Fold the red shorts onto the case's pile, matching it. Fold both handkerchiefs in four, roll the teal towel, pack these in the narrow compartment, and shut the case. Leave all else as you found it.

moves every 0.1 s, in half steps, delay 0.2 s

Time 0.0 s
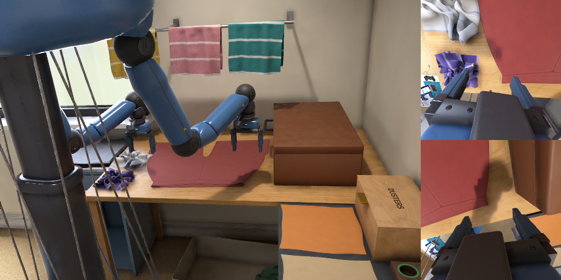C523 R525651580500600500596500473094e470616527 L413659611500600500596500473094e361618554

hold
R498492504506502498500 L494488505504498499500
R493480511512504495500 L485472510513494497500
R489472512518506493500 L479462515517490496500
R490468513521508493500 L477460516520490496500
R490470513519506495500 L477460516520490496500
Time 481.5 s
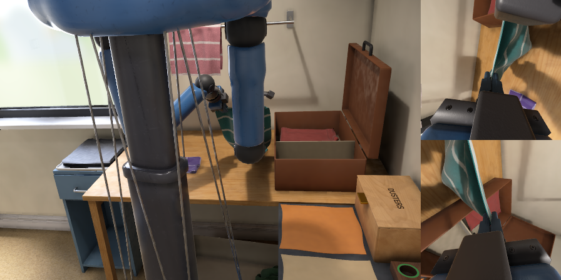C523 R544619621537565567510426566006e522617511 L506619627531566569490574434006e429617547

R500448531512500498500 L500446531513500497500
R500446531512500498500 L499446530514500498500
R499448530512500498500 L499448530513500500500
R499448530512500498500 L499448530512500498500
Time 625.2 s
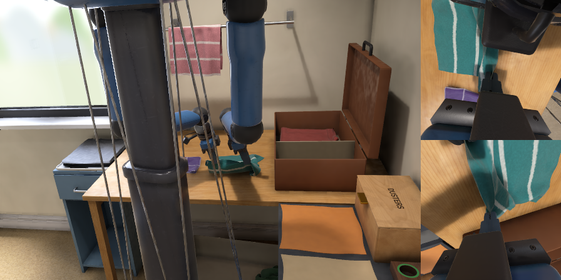C523 R526674595528595513515482597002e521601510 L492673599521597515485518403003e419602540

R496522477493500501500 L496524477493500501500
R496524477494500502500 L496524477494500502500
R496522477494500502500 L495524475494500502500
R496522477493500501500 L495524475493500501500
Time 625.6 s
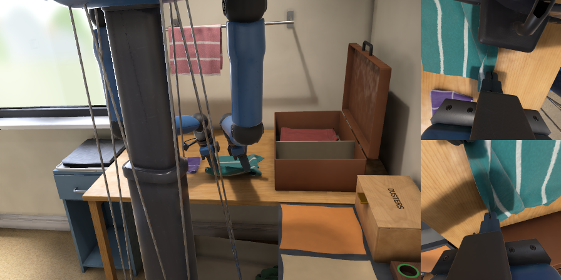C523 R525680590527596508515487598002e521601509 L491679594521597510485513402003e419602540

R495522478494500499500 L496522477493500501500
R497512487497500500500 L498514486
hold
hold
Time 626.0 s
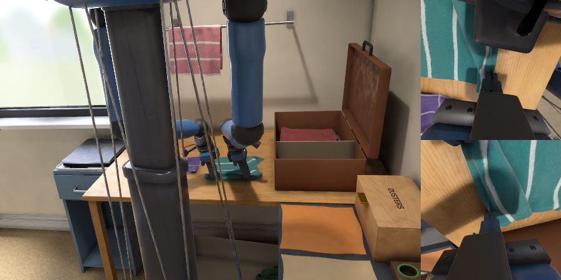C523 R525684586527596505515491598002e521601509 L490684590520598506485509402003e419602540

R500500500
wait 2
R497500484498500501500 L497500487
R496498467496500501500 L494500471497500500500
R495498460 L493498464496500501500
R494500461497500500500 L492500462496500501500
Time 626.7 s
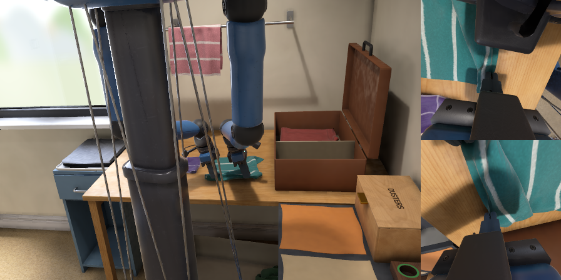C523 R524684584527596504515492599002e521602506 L490684588520598506485509402003e417602539

R495500463496500501500 L493500464494502499500
R495500463496500501500 L493500464
R495500463496500501500 L495500465496500501500
R495500463496500501500 L495500465496500501500
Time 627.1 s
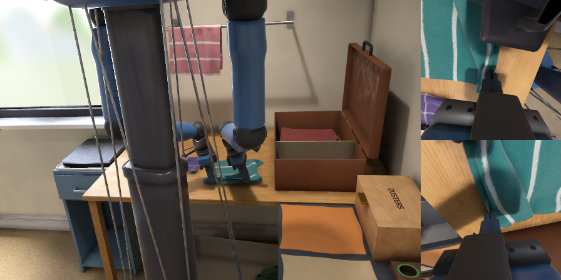C523 R523684575526596501515495599002e522602499 L489684580520598502484505401003e413601536

R495498463496502501500 L493500464496500501500
R495500460496502501500 L493500464496500501500
R495500460496500501500 L493498464494500499500
R495500465496500501513 L493500467494500499512
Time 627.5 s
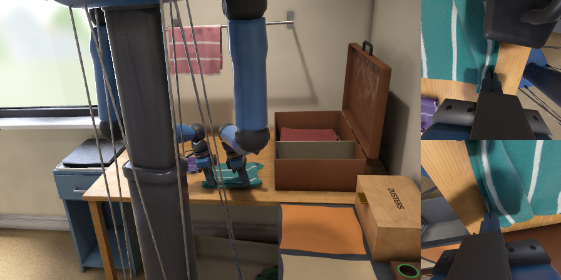C523 R522684567526597498516498599002e524601493 L487684572519598500484503401003e410601535

R495502475 L495502475
R498504486500500500520 L498502488500500500519
R501500494 L500500497
R501494502500500500511 L500496500500500500508
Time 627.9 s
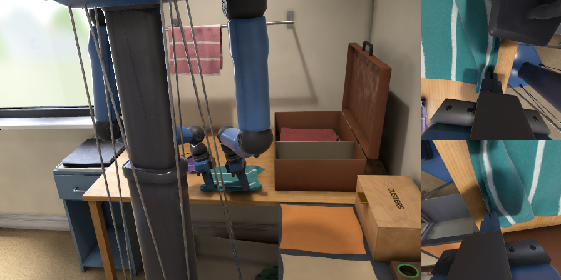C523 R521684560525597496516500599019e525601489 L486684566519598497484500401022e407600535

R501492504 L500492503
R500490503 L501490504
R501478507 L501478507
R502464512500500500503 L502464512
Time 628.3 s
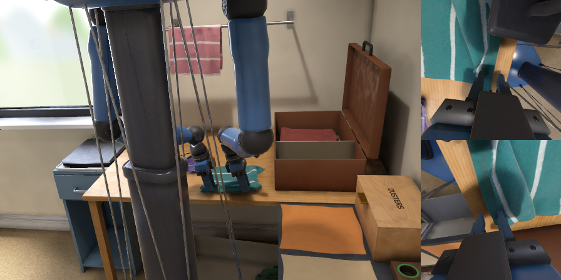C523 R521683560525597496516500599030e525601489 L486683566519598497484500401030e407600535

R503460519 L503460516
R504466523 L504466523500500500503
R507476533 L505478535
R509486542 L506488542
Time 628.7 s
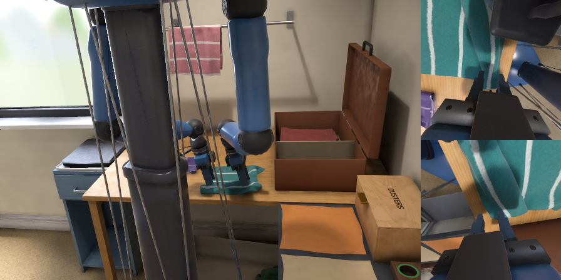C523 R522676563525597496516500599033e525601490 L487676569519598497484500401030e407600534

R510496549 L508494548
R509500552 L509498552
R511500554 L509500555
R511500554 L506502555
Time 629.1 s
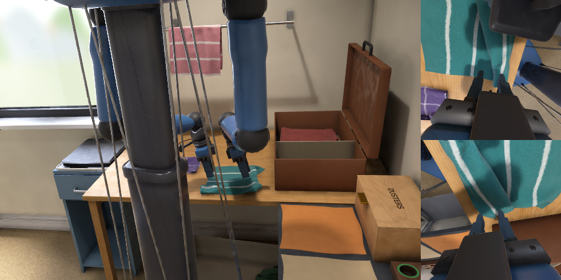C523 R523673573525597496516500599033e522602499 L488673578519598497484500401033e413601536

R511502554 L506502555
R511502554 L508500553
R511500554 L509500555
R511500554 L509502555
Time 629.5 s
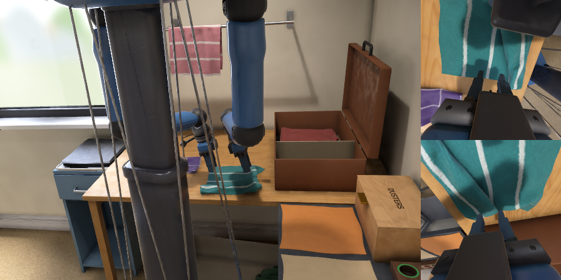C523 R526674585525597496516500599033e521601511 L490674590519598497484500401033e420602541

R511500554 L508502553
R509500555 L508500553
R509500555 L509500555
R509500552 L508500553
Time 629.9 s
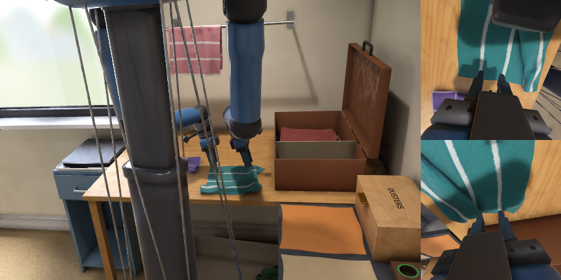C523 R528674597525597496516500599033e520599523 L492674603519598497484500401033e427601548

R511500554 L508500553
R510500549 L508500550
R504500530 L503500532
L500500510
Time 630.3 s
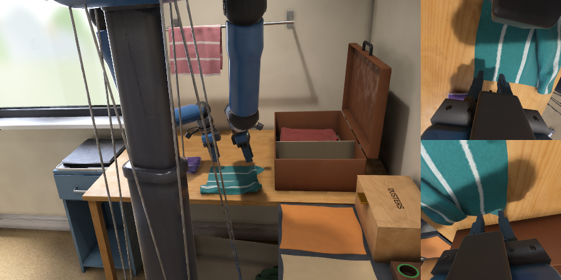C523 R530674609525597496516500599033e520596536 L493674615519598497484500401033e433600557

R500498497
hold
hold
R500500500
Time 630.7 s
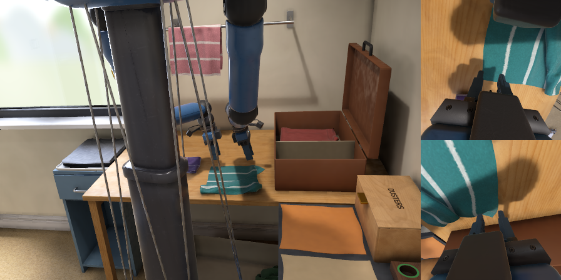C523 R531674611525597496516500599033e520595537 L494674617519598497484500401033e434599558

R504508505 L504508505
R509522511497500500500 L509522511498500501500
R511532514 L511530514
R513534515497498500500 L514532517497500500500
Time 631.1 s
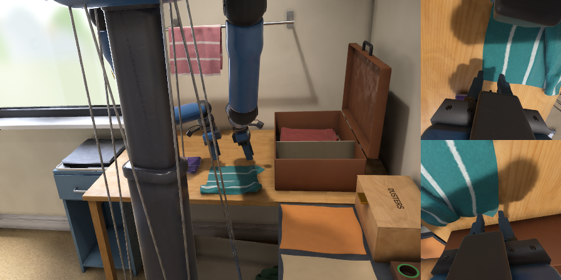C523 R531676612525597496516500599033e520594539 L494676618519598497484500401033e435599560

R509532511497498500500 L510530512
R504526507 L505526506498500501500
R500524503 L501524502
R500522500500500500500 L500522500
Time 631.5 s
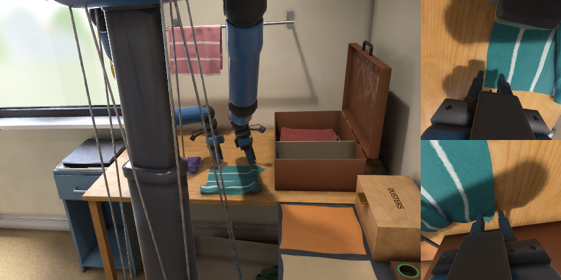C523 R533683614525596494515503599033e520590547 L496683621518598495484498401033e440597565

R500516500 L500516500
R500508500 L499508498
hold
hold
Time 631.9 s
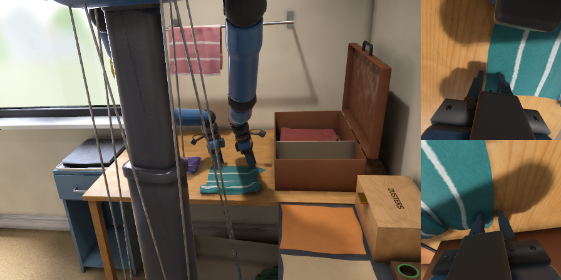C523 R533687615526596493515503599033e520588551 L497687621518598495484498401033e441596567

hold
L500500500
R500502500 L500502500
L500502500
R502502499 L500502500
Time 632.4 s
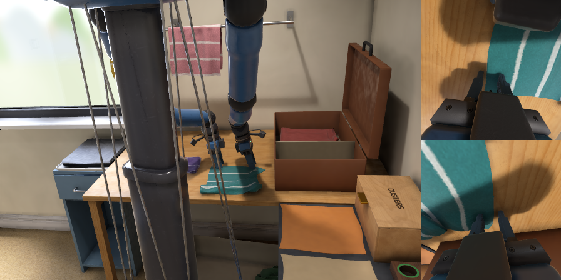C523 R533687615525596494515503599033e520588551 L497687621518598495484498401033e441596567

hold
R502502499 L500500500
R500502500 L502502499
R500504500
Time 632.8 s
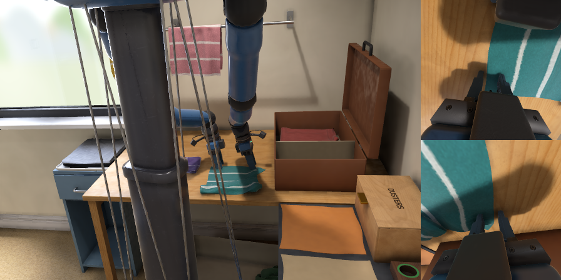C523 R534688615525596494515503599033e520587552 L496688621518598495484498401033e441596567

hold
hold
hold
L501502502
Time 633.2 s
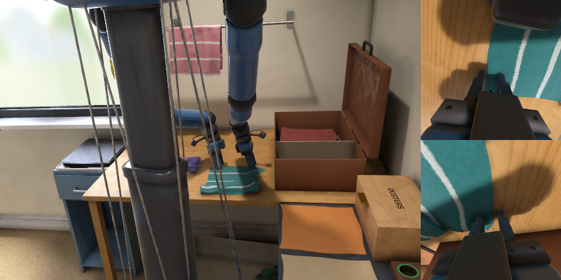C523 R534688615525596493515503599033e520587552 L497688621518598495484498401033e441596567

hold
hold
L500502500
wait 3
R502506499500500500497 L500504500499500498497
hold
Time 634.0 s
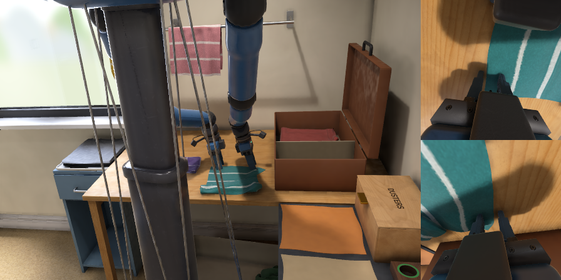C523 R534688615525596493515503599033e520587552 L497688621518598495484498401033e442595568

R502504499 L500502500
hold
R500504500
L501504502
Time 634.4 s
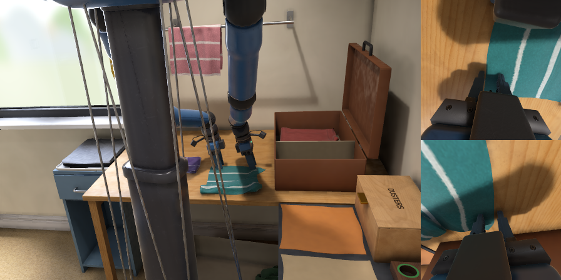C523 R534688615525596493515503599030e521587553 L497688621519598494484497401030e442595568

R502504499500500500497 L501504502501500502497
hold
R500504500 L498502501500500500497
hold
R500504500500500500497 L501504502500500500497
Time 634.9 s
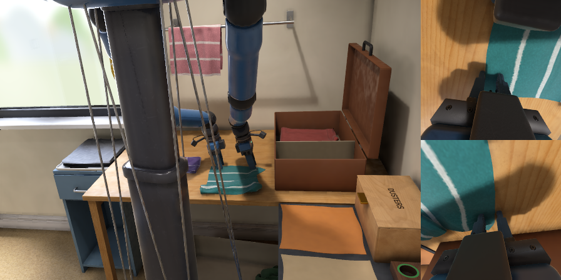C523 R534688615525597493515503599027e521587553 L497688621518598494484497401025e442595568

hold
R502502499500500500497 L500504500500500500497
hold
R500504500500500500497
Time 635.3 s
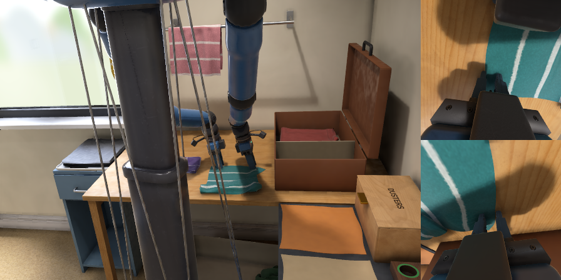C523 R534688614525597493515503599022e521587553 L497688621518598494484497401019e442595568

hold
hold
hold
R502506499500500500497 L500506500500500500497
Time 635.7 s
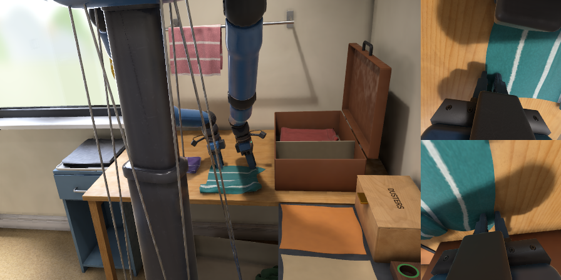C523 R534688615525597493515503599019e521587553 L497688621518598494484497401019e442595568

hold
R502504499 L500504500
hold
hold
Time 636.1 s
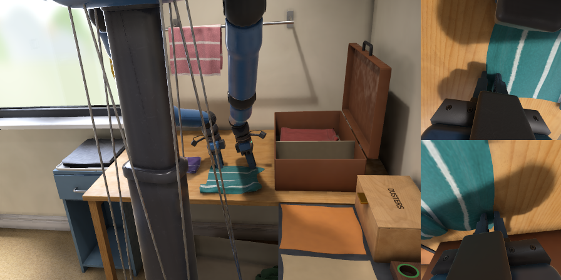C523 R534688614525597493515503599016e521587553 L497688621518598494484497401016e442595568

hold
R502504499502500499497 L500506500500500500497
hold
L497504500500500500497
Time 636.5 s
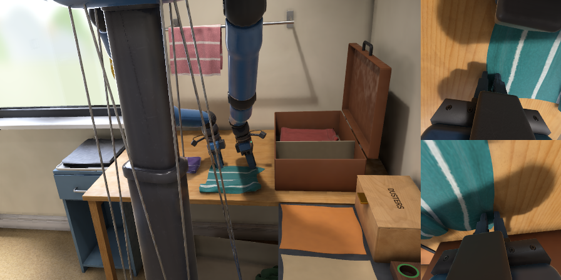C523 R534688614525597493515503599016e521587552 L497688621518598494484497401014e442595568

R503506500
hold
R502506499500500500497 L499506498
R501500502 L501500502
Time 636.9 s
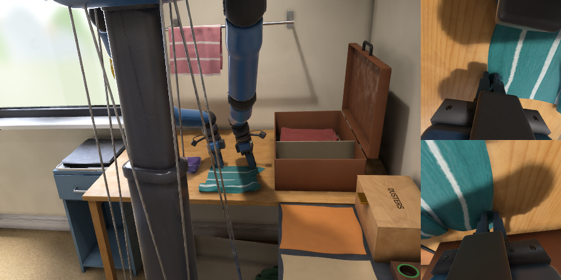C523 R534688615525597493515503599011e521587552 L497688621518598494484497401012e442595568

hold
hold
hold
hold
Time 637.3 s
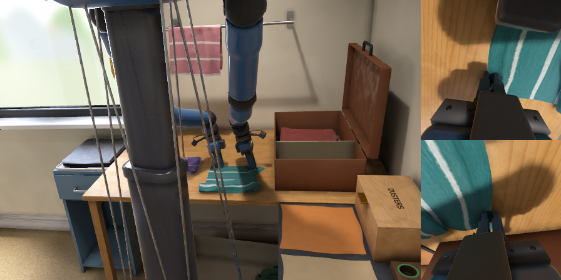C523 R534688615525597493515503599011e521587552 L497688621518598494484497401011e442595568

R499500498500500500497 L499500498500500500497
hold
R500498500 L500498500
R500496500 L500496500
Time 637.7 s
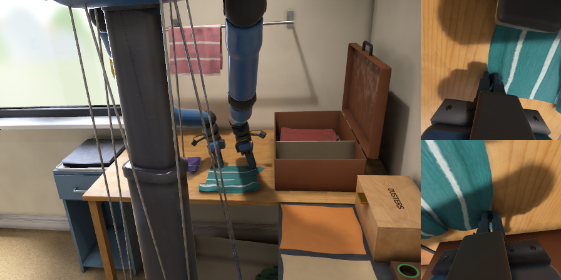C523 R534688615525597493515503599011e521587552 L497688621518598494484497401011e442595568

R500496500500500500497 L500498500500500500497
hold
L500500500500500500497
hold
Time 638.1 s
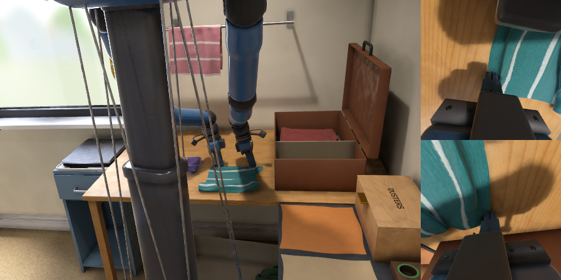C523 R534687615525597493515503599002e521587551 L497688621518598494484497401003e442595568

hold
L500500500500500500507
hold
hold
R500490500503500500500 L499490498503500500500
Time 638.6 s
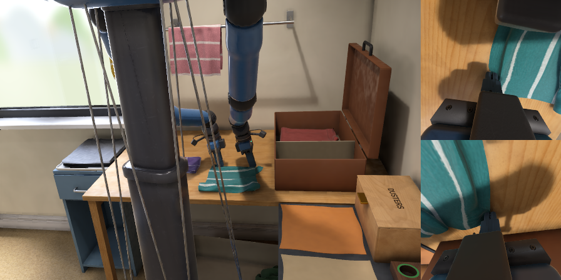C523 R534687615525597493515503599002e521587552 L497688621518598494484497401002e442595568

R500480497504500499500 L499478498504500499500
R499476496506500498500 L499474498506500498500
R499474496506500498500 L499474496506500498500
R500476497504500499500 L499474496504500499500
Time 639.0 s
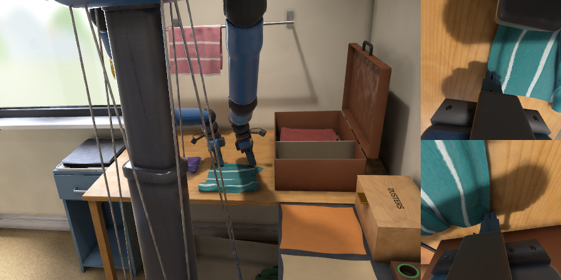C523 R534684615526597496515500599002e521591546 L497684621519598497484500401002e439597565

R499476498504500499500 L499476498506500501500
R499476498504502499500 L499476498506500501500
R499478498504500499500 L499478498504500499500
R500486500504500499500 L499486498
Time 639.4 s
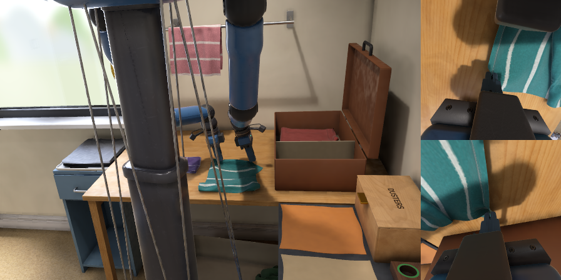C523 R533678614526596499516496599002e520594539 L497678620519598501484504401002e437598560

hold
L500498500
hold
R500500500
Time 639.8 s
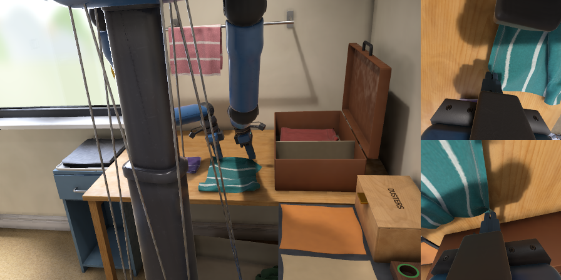C523 R533677614527596501516494599002e520595538 L497677620520598502484505401002e436599559

hold
hold
R498502501497500500513 L498512501
R495504504496500501528 L500522503497500500500
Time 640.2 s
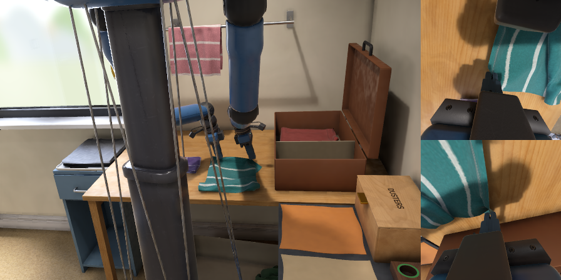C523 R533677614527596501516494599002e520595537 L497676620520598502484505401002e436599559

R494504508496500501500 L500526503496500501500
R494506508496500501540 L501526504496500501500
R495506507494500502536 L503526503496500501500
R494506505496500501500 L501522502
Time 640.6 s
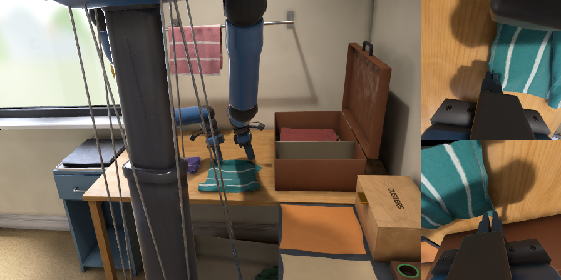C523 R532678615526596498516498599023e520593542 L497682621519598499484502401002e438598563

R497514503497500500500 L501512502
R498522501 L499504498
R500524500498500501500 L499500498499500498500
R501524502
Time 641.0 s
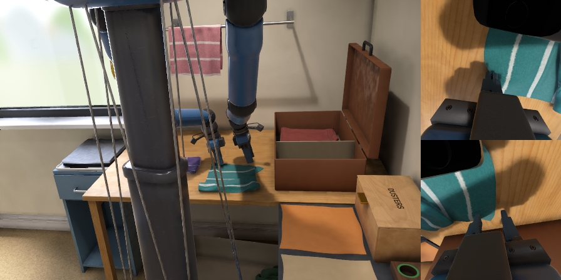C523 R531681616526597495516501599044e520590547 L497685621519598498484501401002e440597565

R501526502498500501500
R498524501
R500514500
hold
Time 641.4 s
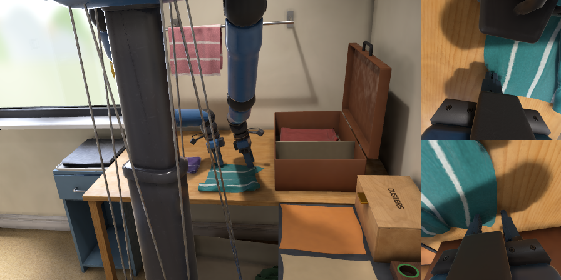C523 R532687616525597494516502599044e520587553 L497685621519598497484500401002e440597565

hold
R499498498
hold
hold
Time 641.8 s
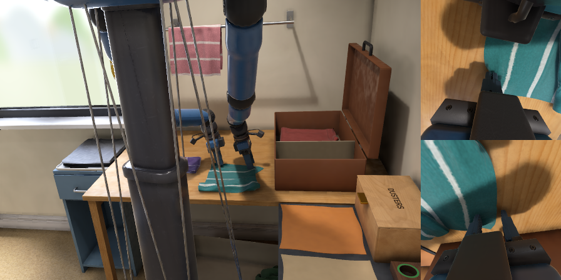C523 R532687616525597494516502599044e520587553 L497685621519598497484500401002e440597565

R500502500
hold
R500502500499500498500
hold
